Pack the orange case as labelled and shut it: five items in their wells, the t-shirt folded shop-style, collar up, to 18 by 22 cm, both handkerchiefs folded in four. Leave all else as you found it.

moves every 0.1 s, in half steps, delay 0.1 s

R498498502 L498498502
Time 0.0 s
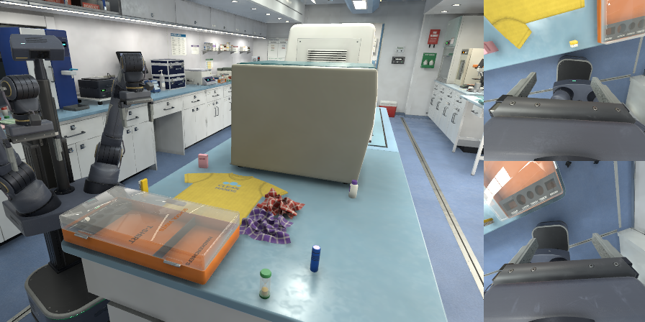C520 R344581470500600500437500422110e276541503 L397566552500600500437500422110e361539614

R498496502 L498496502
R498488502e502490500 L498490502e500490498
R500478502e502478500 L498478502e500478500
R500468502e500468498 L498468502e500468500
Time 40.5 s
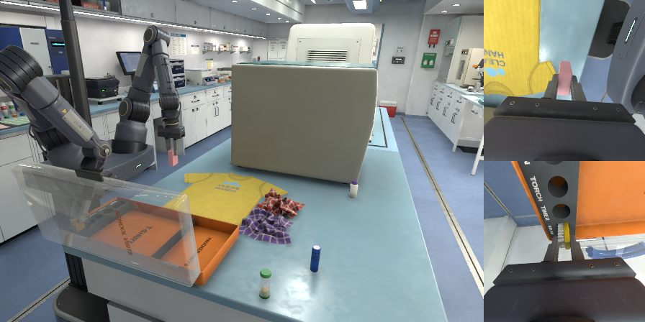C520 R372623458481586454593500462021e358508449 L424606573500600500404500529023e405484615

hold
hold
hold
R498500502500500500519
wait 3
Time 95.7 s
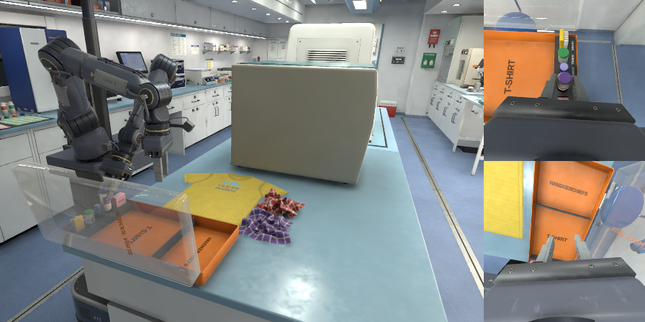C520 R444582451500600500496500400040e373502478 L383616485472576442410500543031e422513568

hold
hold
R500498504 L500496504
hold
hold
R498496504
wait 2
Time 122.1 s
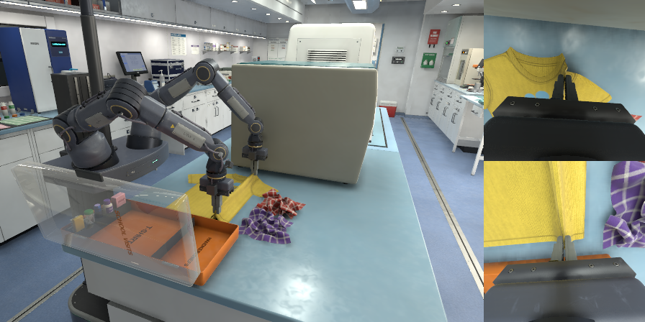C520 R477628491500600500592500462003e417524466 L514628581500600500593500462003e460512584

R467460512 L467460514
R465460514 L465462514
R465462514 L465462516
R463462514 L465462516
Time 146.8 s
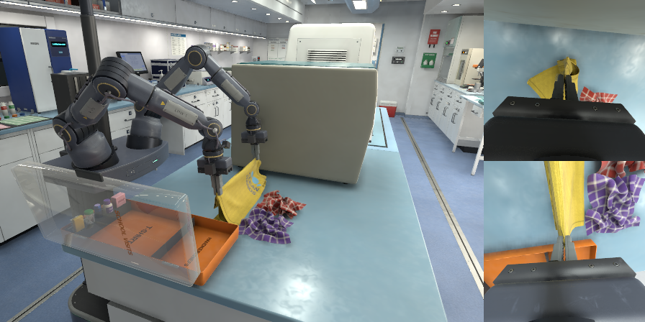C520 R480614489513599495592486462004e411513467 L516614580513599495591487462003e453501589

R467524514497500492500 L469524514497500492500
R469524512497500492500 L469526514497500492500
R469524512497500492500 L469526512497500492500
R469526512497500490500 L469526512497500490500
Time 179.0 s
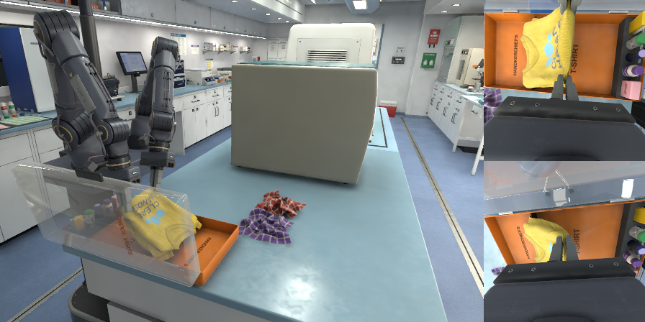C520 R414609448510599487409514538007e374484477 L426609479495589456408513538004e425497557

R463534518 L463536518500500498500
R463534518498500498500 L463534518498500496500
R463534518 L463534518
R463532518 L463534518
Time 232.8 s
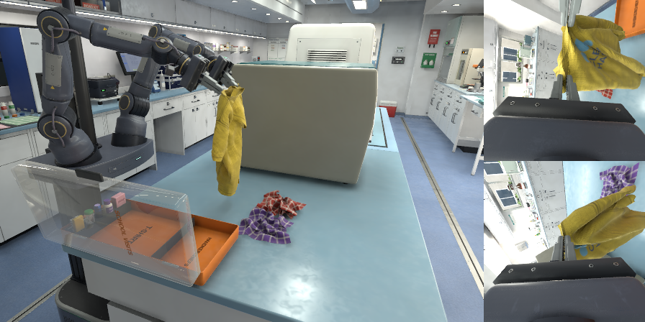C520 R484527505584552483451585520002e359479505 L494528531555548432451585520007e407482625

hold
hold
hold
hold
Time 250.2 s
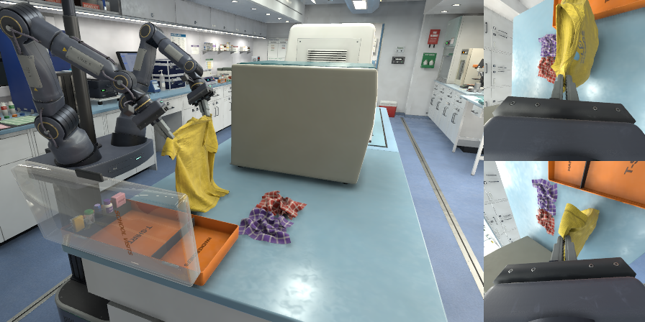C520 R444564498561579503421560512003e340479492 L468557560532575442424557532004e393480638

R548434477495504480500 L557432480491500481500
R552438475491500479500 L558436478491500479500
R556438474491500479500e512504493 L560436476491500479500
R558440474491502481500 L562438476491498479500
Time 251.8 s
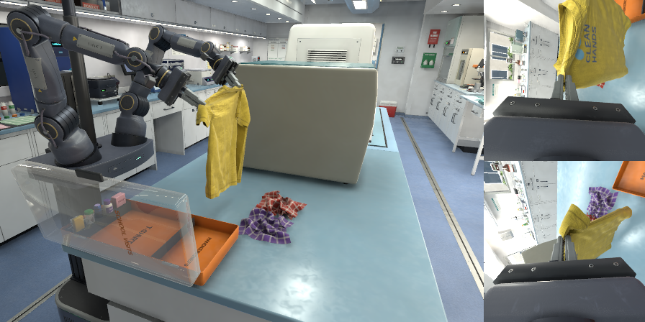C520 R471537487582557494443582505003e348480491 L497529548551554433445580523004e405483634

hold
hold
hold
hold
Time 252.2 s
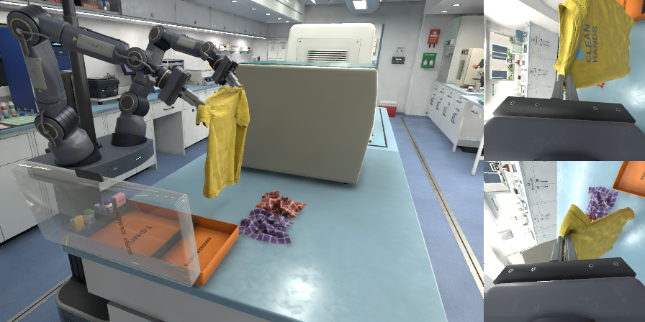C520 R471537487582557494443582505003e348480491 L497529548551554433445580523004e405483634

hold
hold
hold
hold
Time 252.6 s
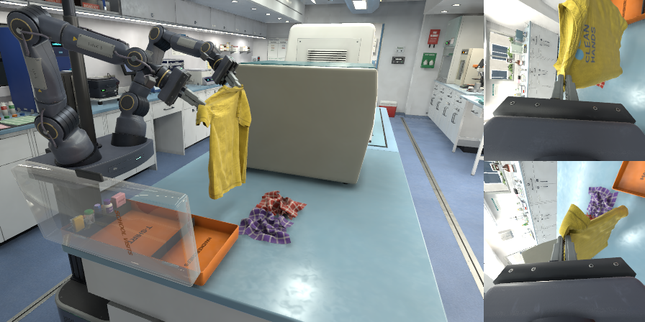C520 R471537487582557494443582505003e348480491 L497529548551554433445580523004e405483634

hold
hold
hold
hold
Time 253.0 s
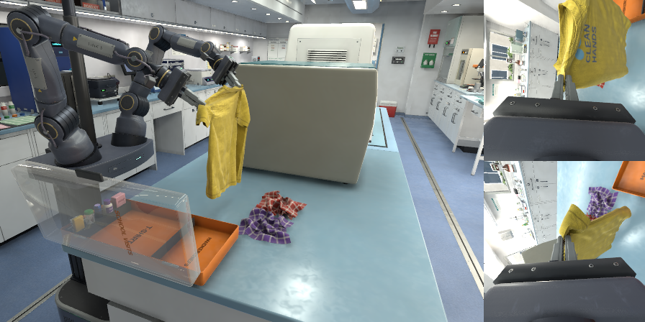C520 R471537487582557494443582505003e348480491 L497529548551554433445580523004e405483634

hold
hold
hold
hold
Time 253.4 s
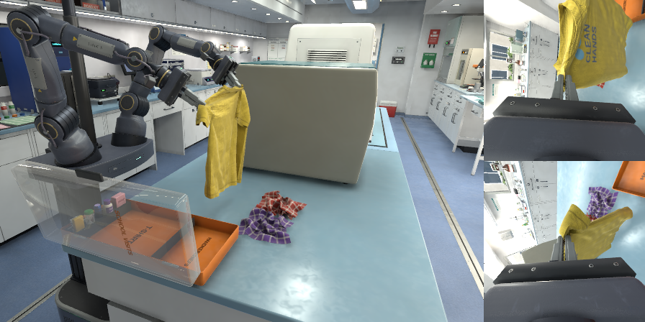C520 R471537487582557494443582505003e348480491 L497529548551554433445580523004e405483634

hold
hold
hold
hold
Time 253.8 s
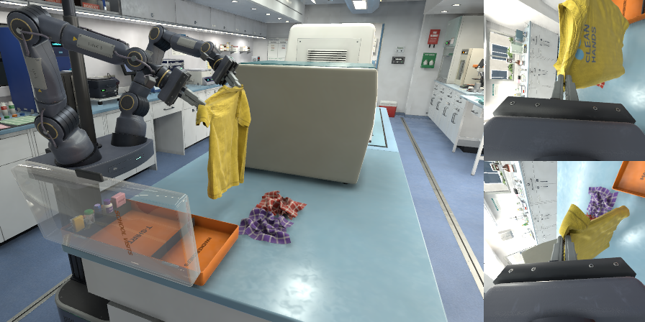C520 R471537487582557494443582505003e348480491 L497529548551554433445580523004e405483634

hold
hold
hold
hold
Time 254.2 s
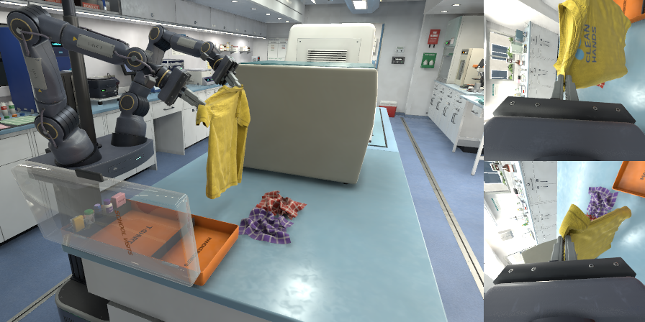C520 R471537487582557494443582505003e348480491 L497529548551554433445580523004e405483634

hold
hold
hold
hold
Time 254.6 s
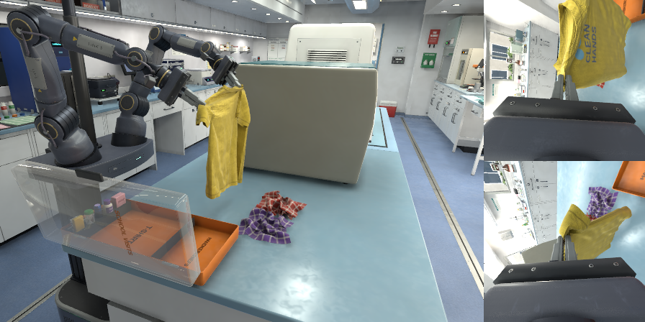C520 R471537487582557494443582505003e348480491 L497529548551554433445580523004e405483634

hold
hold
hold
R512498497 L512498497498500498500
R531498492498500498500 L529498492498500496500
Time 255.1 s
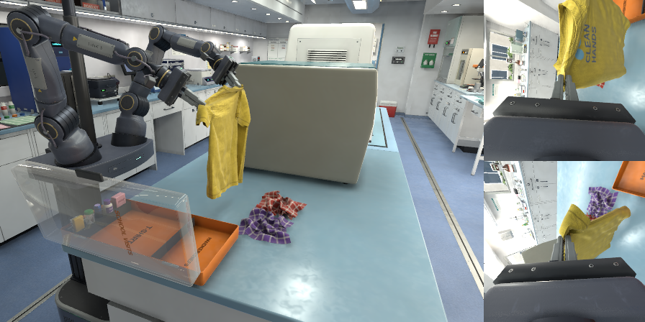C520 R473537486582557494443582505003e349480491 L499529547552553433446581522004e406483633

R547500485498500496500 L545500485498500496500
R557500482498502494500 L555500482498500494500e544516473
R561500480497502492500 L557500480497498492500
R561502480497500492500 L558502478497498492500
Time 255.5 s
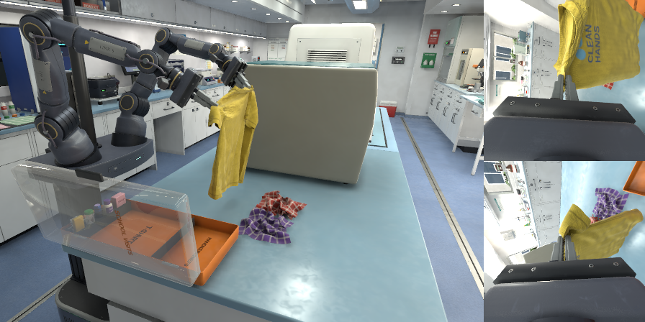C520 R485537483584554493446584504003e360484490 L510530544553551432448583521004e415487628

R558508478 L555510480
R554518477498500496500 L553518479498500496500
R545532481 L545532481
R533546484500502500500 L533546488500498500500
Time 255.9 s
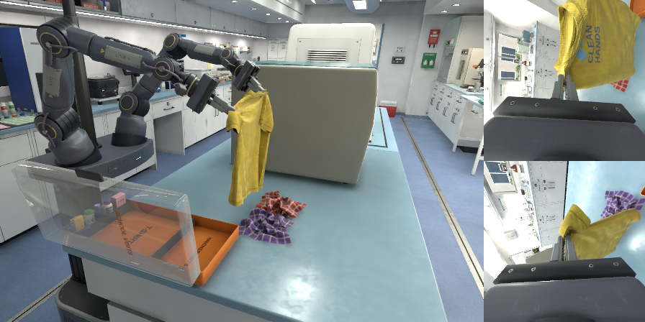C520 R497542478585552493448585503003e371490487 L522534539554548431450584520004e426493624

R508552495504502504500 L508554499502498504500
R484554505503500508500 L483556509503500508500
R463550514503500510500 L461552515503500510500
R455546517503500510500 L453546519505500508500
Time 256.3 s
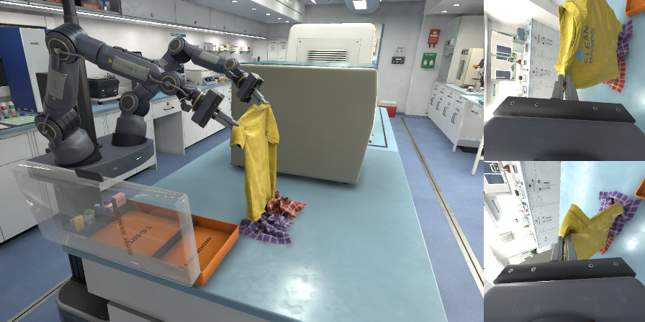C520 R495554479582557494443582505003e374491486 L520546540552553433446581522004e428495624

R453542519503500508500 L451544521505500508500
R455542519503500510500 L451546521505500510500
R455542519505500510500 L451544521503500510500
R451542519505500510500 L449542521503500510500
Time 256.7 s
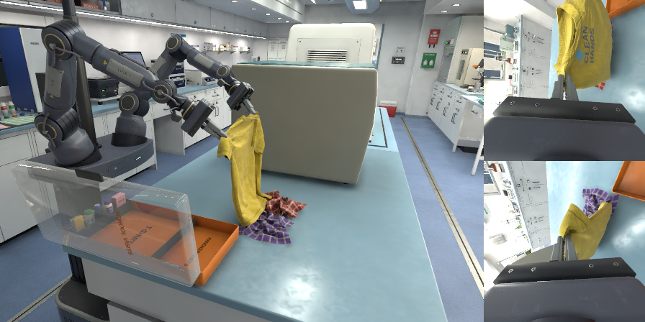C520 R486563483578563496438578508003e371489488 L509557544548558434440576524004e424493628

R449540519503500510500 L447540521505500510500
R449538521503500510500 L446542523505500510500
R449536521503500510500 L448540523505500510500
R449540519503500510500 L446540523503500510500
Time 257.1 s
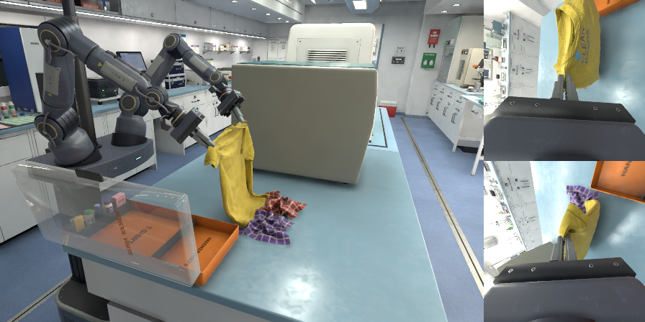C520 R475572487573568498432573510003e368487490 L498566549543564437435571527004e421491632

R451540519503502510500 L447542521503500510500
R451540519503502512500 L449542521505500510500
R451540521503502512500 L451544521505500512500
R451542519501502512500 L449544521505500512500
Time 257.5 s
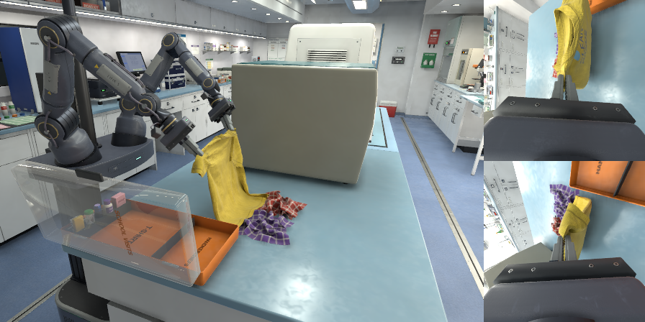C520 R464581491567574499427567512003e367485492 L487575553538569439429565529004e419491634

R451542519501502512500 L449544521505500510500
R453542519501502514500 L451544521505500510500
R453542519501502514500 L451544521505500510500
R453542519501502512500 L449544521505500510500
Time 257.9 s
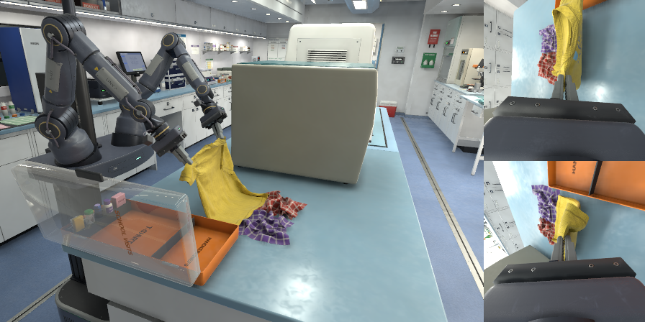C520 R454591496560580499421559514003e368484497 L477586557532574441424558531003e418491636

R453540519501504512500 L449544521505500510500
R451542519501504512500 L451544521505500512500
R453542519501502512500 L451544521505500512500
R453540517501502512500 L451544521505500510500
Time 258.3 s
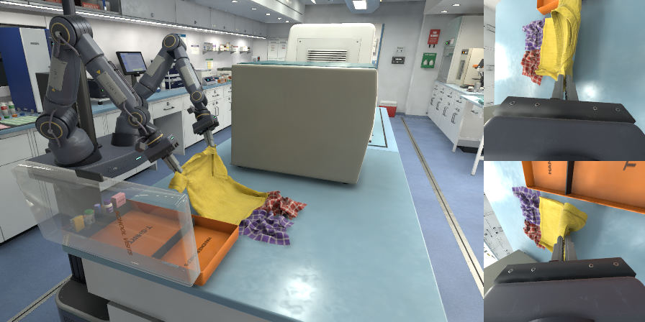C520 R443601500552586499416551516003e371484502 L465597562525579444419549533003e419492638

R453542517499502514500 L449546521503500510500
R453542519499502514500 L449546521503500510500
R453542519499502512500 L451546521505500510500
R453540517499502512500 L449544521505500512500
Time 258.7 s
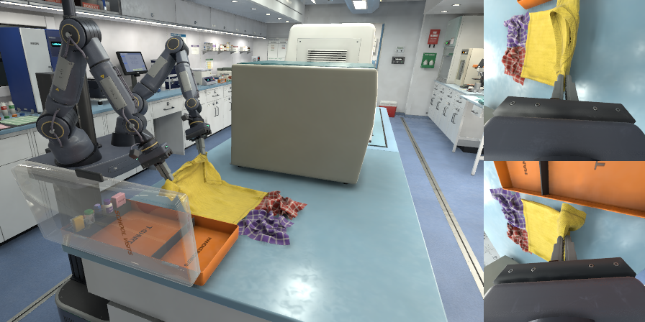C520 R435609504544590498412544517003e376486507 L455606566520582446416543534003e422495639

R453540517501502514500 L451544521505500512500
R453540519501502514500 L451544521505500510500
R455540519499502512500 L451544521505500510500
R455538517499504512500 L449544521505500510500
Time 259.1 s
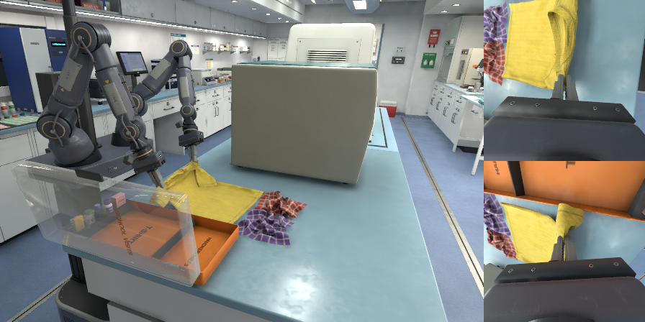C520 R425618508535593497408535519003e382489512 L445616570513585449413534535003e427500641

R453538517499502514500e530520534 L449544521505500512500
R455536517499502514500 L451544519505500512500
R455536515497502514500 L451546521505500510500
R459536515497502514500 L453544521505500510500
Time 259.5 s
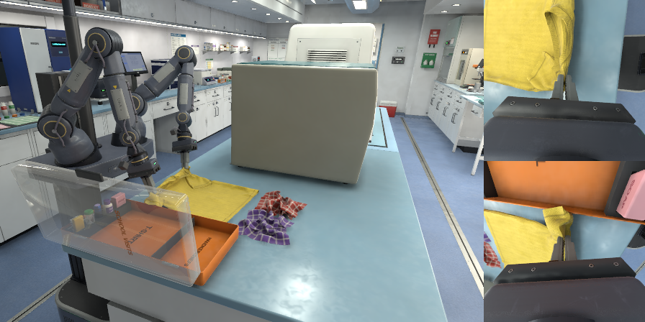C520 R416627512526597496406526520003e388493520 L435626575506587451410526536003e433506641

R465534514499502516500 L457542517507500512500
R471528510499502516500 L467538512507500512500
R480520505499500512500 L475528508505500510500
R486514505499500510500 L482520507503502508500
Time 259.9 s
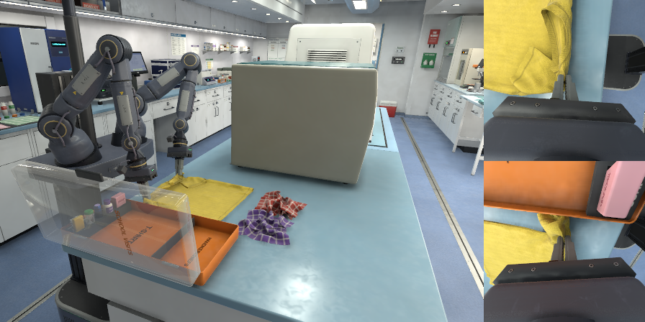C520 R410633514516599494404516521003e393497523 L427634577498589455409517537003e439513640

L490512505
R496502500 L496504502502500502500
hold
hold
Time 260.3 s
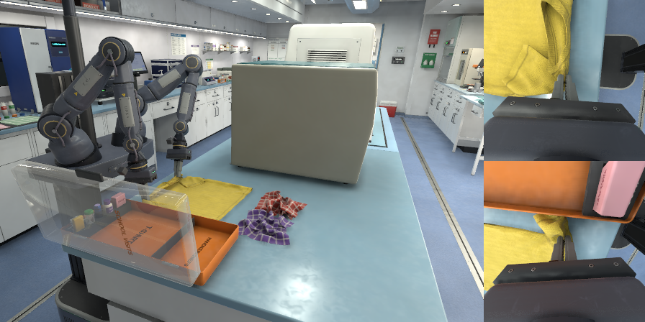C520 R409634514513599494403514521003e394498523 L426635578496589455409515538003e440514639

hold
hold
R486496501503500508500 L490500501504498504500
R472494506507500512500 L482500505505498508500
R465498508505500510500 L480500505
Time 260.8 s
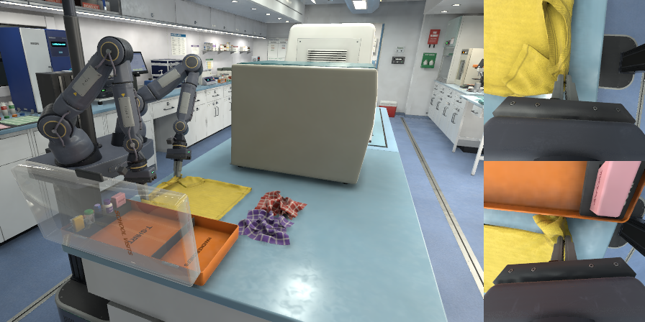C520 R405634515508600498403508521003e393497519 L424635579493590457408511537003e440513637

R463504512 L484502505502500502510
R465508514 L488502505500500502508
R467508512 L492500503500500502522
R475506508 L490500503e500504504
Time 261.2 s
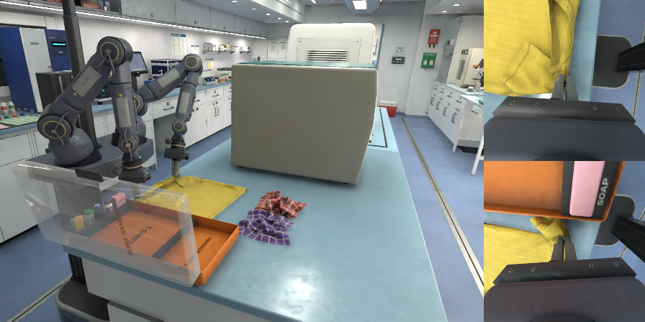C520 R399635518506600498403507521003e394498522 L423636579493590457408510537009e439513638

R482504505 L488500503502500502521e502502502
R490502501 L484500505505500510500e501490480
L482498505509500519500
L482496505
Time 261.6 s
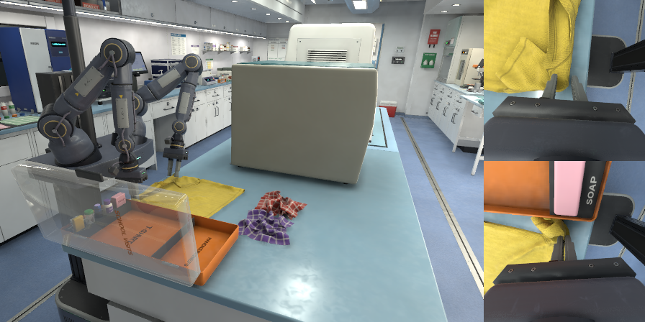C520 R397636519506600498403507521003e395499524 L420636581486591460407502537030e440512635

L482492507502500504500
L481484509
L486472505
L492450501
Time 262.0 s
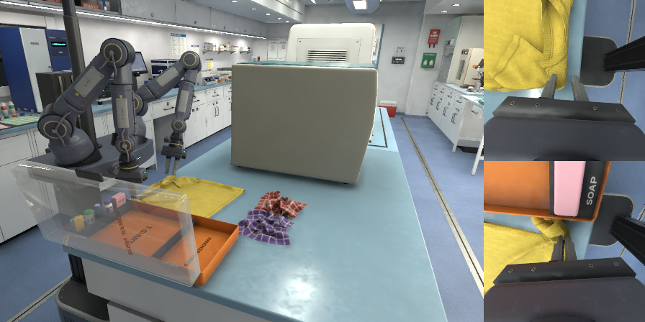C520 R397636519506600498403507521003e395499524 L416632582484591461407500537030e437508636

L502434500502500500504e435422484
L512440497506494500500e436424466
L523454491508488503500e445440452
L535458486514482503500e448448440
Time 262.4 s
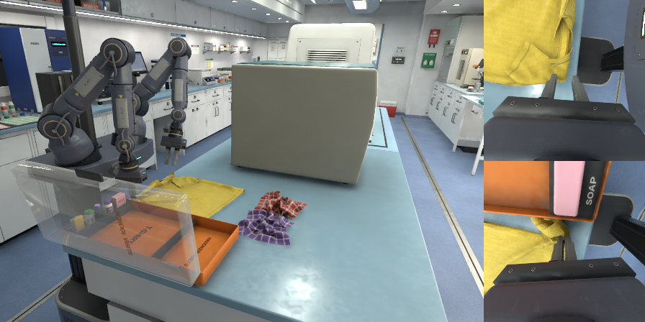C520 R397636518506600498403507521003e395499524 L420619581485592464405497531034e423493629

L545454483518476503500e444450436
L547466481518474503500e462466437
L545484481516474503500e484486439
L546496477516472501500
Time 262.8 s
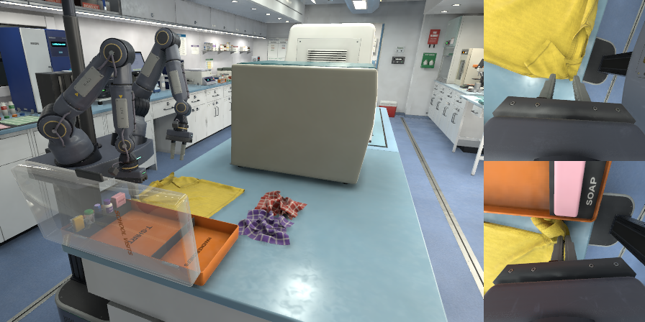C520 R397636518506600498403507521003e395499524 L431613577489596474401492512034e415485616

L546500475514472499500
L544500473514472499500
L540500473514472501500
L534500474512476501500
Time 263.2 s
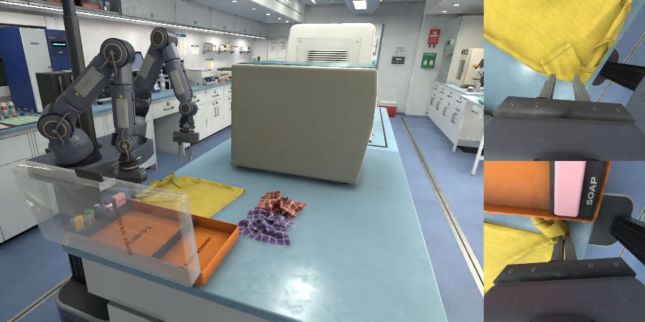C520 R397636518506600498403507521003e395499524 L439614572493598482401492492034e414486602

L528500476510480501500
L519500481508484501500
L513498487506488500500
L506498494
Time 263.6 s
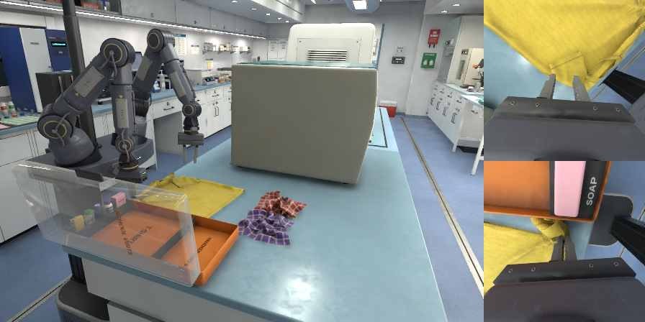C520 R397636518506600498403507521003e395499524 L444614568494599487403492479034e414487594

hold
hold
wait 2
R498500502500500500515
hold
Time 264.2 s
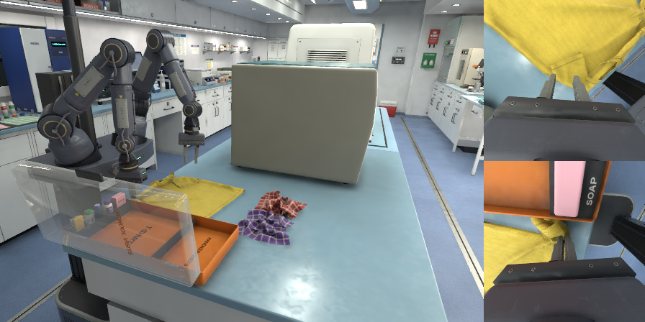C520 R397636519506600498403507521003e395499524 L445614568494599487403492479034e414487593

R498498500
hold
hold
hold
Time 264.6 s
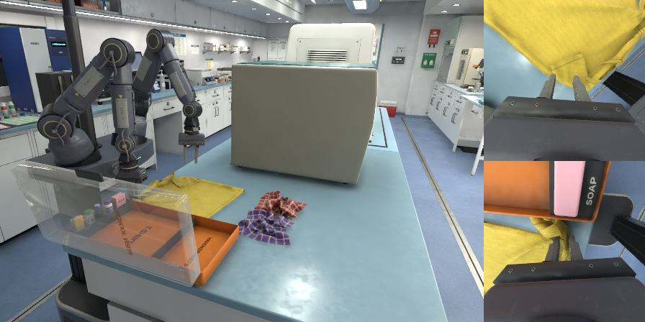C520 R397636518506600498403506521018e395499524 L445614568494599487403492479034e414487593

R498500502500500500512
hold
R496496502
R492484503
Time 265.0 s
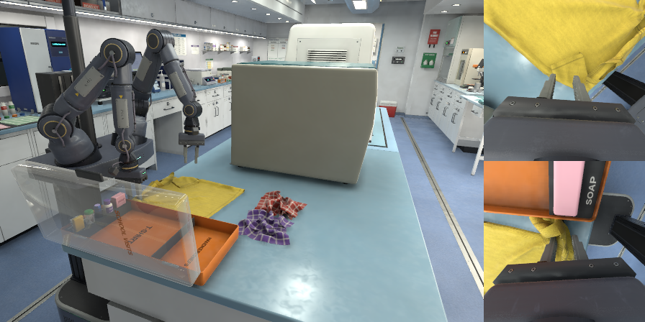C520 R397636519506600498403506521030e394499524 L445614568494599487403492479034e414487593

R491470507 L500498500500498500500
R496458506 L506496498500496498500
R498450502500500500503 L516494497500492498500
R504442500498494498500 L530492494498486496500
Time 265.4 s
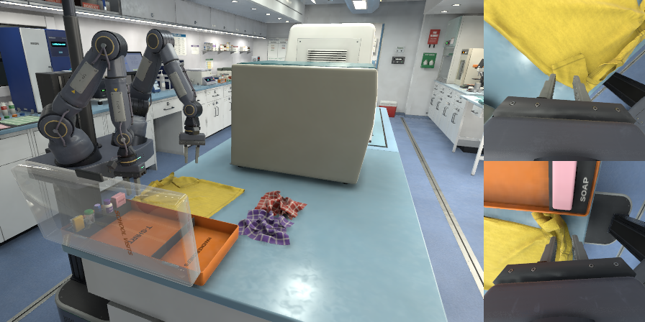C520 R396627520506600498403507521030e385491522 L447613567496599487403492475034e414488593

R510440499498486498500 L541494493496480494500
R520450493496478498500 L547496493496478494500
R533464484494474498500 L547496493498478494500
R549472479494470498500 L547498491498478494500
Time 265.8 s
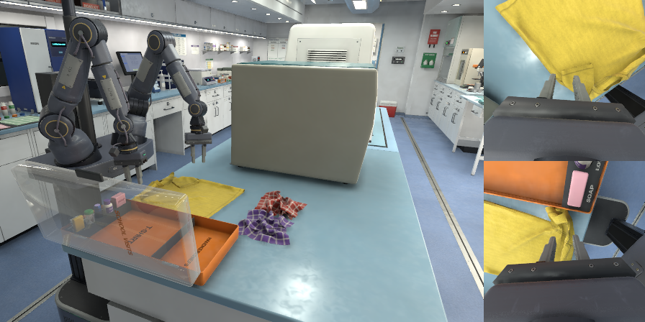C520 R401617518509600496401509507033e373483518 L457612566502599485408496461034e415489591

R558478476494468496500e495500462 L545498491498478494500
R566480472494468496500 L547498491497478492500
R570484471494468496503 L545498489497478492500e505512478
R572486471494468496500 L545498489498478494500
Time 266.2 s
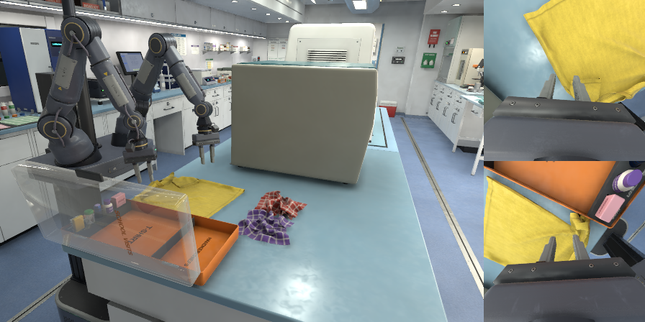C520 R417612511513599494403511479033e373484510 L468612563510598484417499444034e417491588

R570490471492470495500 L543498489498480494503
R566494472492470495500 L543498487496480494500
R564496474492468495500 L541498487496480494500
R560500474492468495500 L541500485498482494500
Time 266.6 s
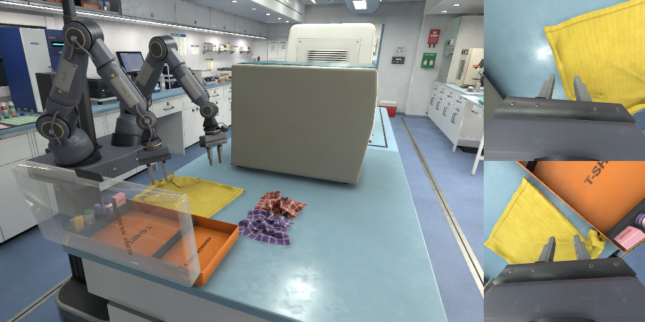C520 R430611506517598493410512459036e378488504 L477612560516598484425501434037e419495583

R556502474492470497500 L539502483498484494500
R556504474490470497500 L539506483498484496500
R556508474490470495503 L539508483498484496500
R554510471490470495500 L537512482498484494500
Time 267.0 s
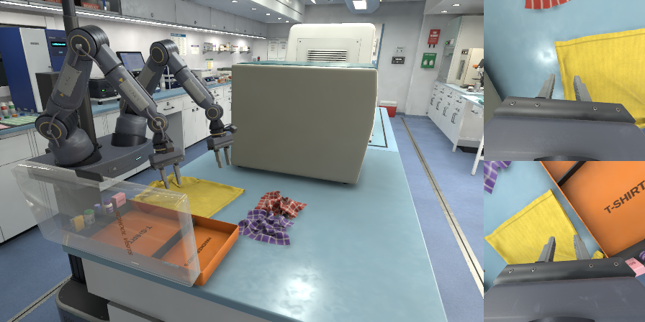C520 R443612500520597490422510438036e384493500 L486614556521597486434503425037e421500577

R554512471490470495500 L537512482498484494503
R554516469490470495500 L537514482498484496500
R554520469490470495500 L535516482498484496500
R548520473490474495500 L531516482498486496500
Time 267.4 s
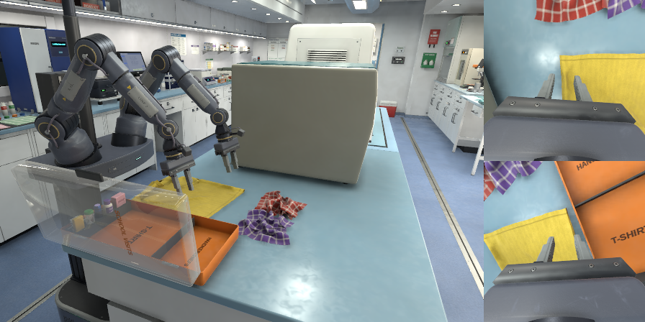C520 R455616493525596489438507422039e390500495 L494617552525596488444504417040e424506572

R541516479492478497500 L527512484498488496500
R529512484496484498500 L519508489498490496500e503524478
R519510487496488498500 L512506493498494496500e501518482
R508504495
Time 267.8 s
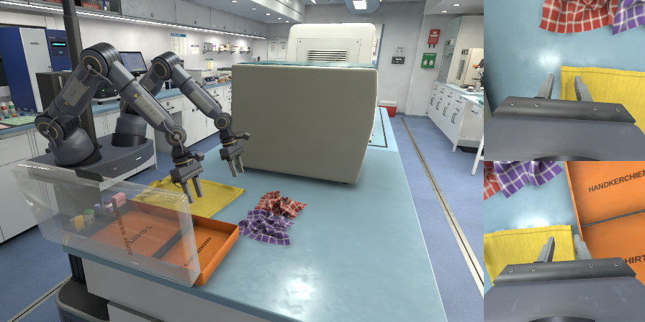C520 R462620489528595488449504414039e393505492 L499620549529595489450505413040e425511567

hold
R500498502 L498498500
hold
L498504500500498500495
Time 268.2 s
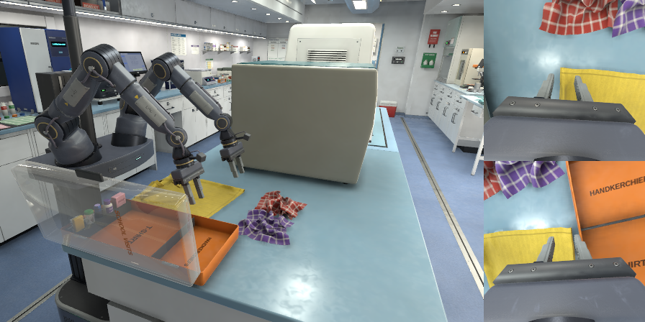C520 R463620489528595488450504413039e394505492 L499620549529595488450505413040e425511567

L496532506
L495564510498498502493
L497582508
L502576502500498500500
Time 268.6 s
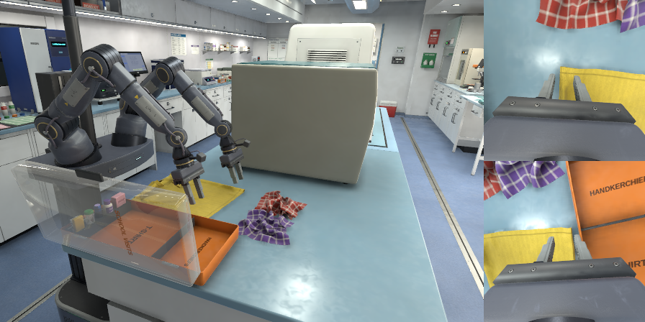C520 R463620489528595488450504414039e394505492 L499632550528595488452503413033e430518567

L500546500
hold
hold
hold
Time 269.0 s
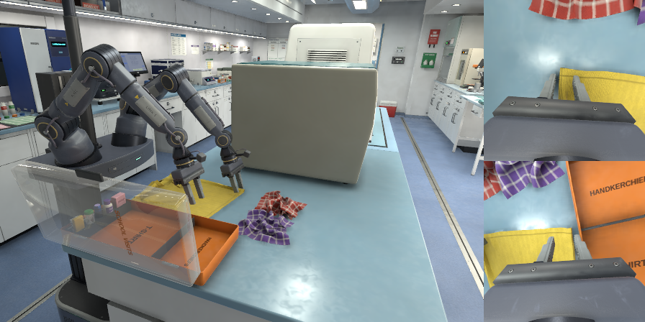C520 R463620489529595488450504414039e394505492 L499638550528595489452504412033e432522566

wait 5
L500498502
hold
hold
L498498502
hold
L498500500
L498502500
